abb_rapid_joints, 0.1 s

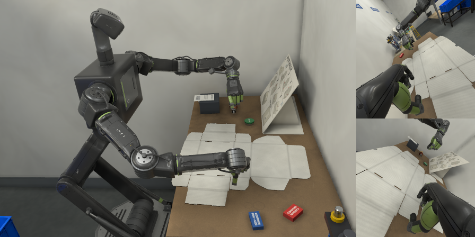R joints 59 35 -56 58 105 -77 -79, 553 -198 55, 0 14 -99, 4 99 14, 28, tips 16 17 106, 16 76 108, 6 43 74, -10 40 66, -21 39 60. L joints 57 48 -50 81 104 -77 -58, 513 213 139, 0 -13 -99, -16 98 -13, 28, tips 16 -17 107, 16 -76 108, 6 -43 75, -10 -40 66, -21 -39 60. Torso joints 386. Base. Camera 627 -1203 884, -23 85 -48, 97 20 -11
T_ROB_R: MoveAbsJ [58.9,35.3,-56.3,57.7,105.3,-76.6,-78.7], vmax, fine, tool0;
T_ROB_R: g_MoveTo 27.6;
T_ROB_R: Set_thumb [16.1,17.2,106.5];
T_ROB_R: Set_index [16.0,76.4,108.0];
T_ROB_R: Set_middle [6.4,43.2,73.8];
T_ROB_R: Set_ring [-9.8,40.3,65.9];
T_ROB_R: Set_little [-21.4,39.0,59.7];
T_ROB_L: MoveAbsJ [57.5,47.6,-49.8,81.3,104.2,-76.6,-57.9], vmax, fine, tool0;
T_ROB_L: g_MoveTo 27.7;
T_ROB_L: Set_thumb [15.8,-17.2,107.0];
T_ROB_L: Set_index [16.0,-76.5,107.8];
T_ROB_L: Set_middle [6.3,-43.3,74.5];
T_ROB_L: Set_ring [-9.9,-40.3,66.1];
T_ROB_L: Set_little [-21.2,-39.3,59.9];
Set_torso [386.1];
Set_base [0.0,0.0,0.0];

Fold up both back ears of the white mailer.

T_ROB_R: MoveAbsJ [58.7,34.5,-56.3,56.0,105.0,-76.4,-80.0], vmax, fine, tool0;
T_ROB_R: g_MoveTo 27.3;
T_ROB_R: Set_thumb [16.0,17.2,107.0];
T_ROB_R: Set_index [15.9,76.6,108.0];
T_ROB_R: Set_middle [6.4,43.2,73.2];
T_ROB_R: Set_ring [-9.9,40.6,65.8];
T_ROB_R: Set_little [-21.2,39.0,59.8];
T_ROB_L: MoveAbsJ [58.1,40.7,-51.0,71.1,103.5,-78.7,-67.8], vmax, fine, tool0;
T_ROB_L: g_MoveTo 27.4;
T_ROB_L: Set_thumb [15.7,-17.1,107.0];
T_ROB_L: Set_index [15.9,-76.6,107.8];
T_ROB_L: Set_middle [6.4,-43.3,74.7];
T_ROB_L: Set_ring [-9.9,-40.6,66.1];
T_ROB_L: Set_little [-21.0,-39.3,60.0];
